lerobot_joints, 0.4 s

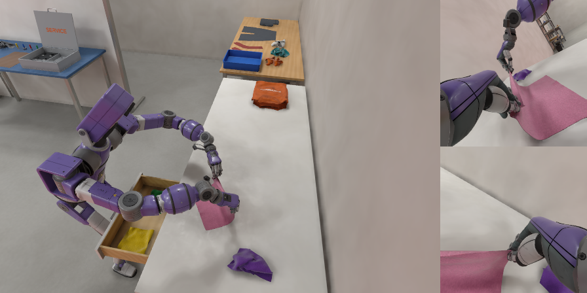R joints 116 12 -87 51 -107 46 -146, 738 13 930, 6 22 -97, 97 23 11, 0, tips 16 44 124, 22 52 126, 4 44 124, -12 47 122. L joints 81 60 -56 87 124 -38 -59, 594 216 889, 27 -39 -88, -53 70 -47, 0, tips 17 -47 125, 23 -55 127, 5 -46 125, -12 -47 122. Torso joints 374. Base. Camera 864 -721 1956, -19 73 -66, 96 27 2
{"right_j1.pos": 115.9, "right_j2.pos": 11.5, "right_j3.pos": -86.9, "right_j4.pos": 50.6, "right_j5.pos": -107.4, "right_j6.pos": 45.5, "right_j7.pos": -145.9, "right_grip.pos": 0, "right_thumb_x.pos": 15.8, "right_thumb_y.pos": 43.9, "right_thumb_z.pos": 123.7, "right_index_x.pos": 21.9, "right_index_y.pos": 52.0, "right_index_z.pos": 126.2, "right_middle_x.pos": 4.4, "right_middle_y.pos": 44.3, "right_middle_z.pos": 124.1, "right_ring_x.pos": -12.4, "right_ring_y.pos": 47.2, "right_ring_z.pos": 122.1, "left_j1.pos": 80.8, "left_j2.pos": 60.5, "left_j3.pos": -56.4, "left_j4.pos": 86.8, "left_j5.pos": 123.8, "left_j6.pos": -38.3, "left_j7.pos": -59.1, "left_grip.pos": 0, "left_thumb_x.pos": 17.4, "left_thumb_y.pos": -47.2, "left_thumb_z.pos": 124.5, "left_index_x.pos": 22.8, "left_index_y.pos": -54.6, "left_index_z.pos": 126.9, "left_middle_x.pos": 4.7, "left_middle_y.pos": -45.9, "left_middle_z.pos": 124.9, "left_ring_x.pos": -12.4, "left_ring_y.pos": -46.8, "left_ring_z.pos": 121.8, "t1.pos": 374.0, "forward.pos": 0.0, "left.pos": 0.0, "turn_left.pos": 0.0}

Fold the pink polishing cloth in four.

{"right_j1.pos": 114.4, "right_j2.pos": 8.2, "right_j3.pos": -86.5, "right_j4.pos": 44.4, "right_j5.pos": -107.0, "right_j6.pos": 42.3, "right_j7.pos": -148.6, "right_grip.pos": 0, "right_thumb_x.pos": 19.4, "right_thumb_y.pos": 77.7, "right_thumb_z.pos": 104.9, "right_index_x.pos": 18.7, "right_index_y.pos": 27.3, "right_index_z.pos": 113.7, "right_middle_x.pos": 5.1, "right_middle_y.pos": 36.1, "right_middle_z.pos": 119.1, "right_ring_x.pos": -12.4, "right_ring_y.pos": 47.1, "right_ring_z.pos": 122.1, "left_j1.pos": 80.1, "left_j2.pos": 58.2, "left_j3.pos": -55.2, "left_j4.pos": 82.0, "left_j5.pos": 124.9, "left_j6.pos": -40.3, "left_j7.pos": -62.8, "left_grip.pos": 0, "left_thumb_x.pos": 19.6, "left_thumb_y.pos": -83.5, "left_thumb_z.pos": 104.1, "left_index_x.pos": 18.3, "left_index_y.pos": -27.3, "left_index_z.pos": 113.9, "left_middle_x.pos": 5.8, "left_middle_y.pos": -36.1, "left_middle_z.pos": 119.0, "left_ring_x.pos": -12.4, "left_ring_y.pos": -47.4, "left_ring_z.pos": 121.8, "t1.pos": 374.1, "forward.pos": 0.0, "left.pos": 0.0, "turn_left.pos": 0.0}
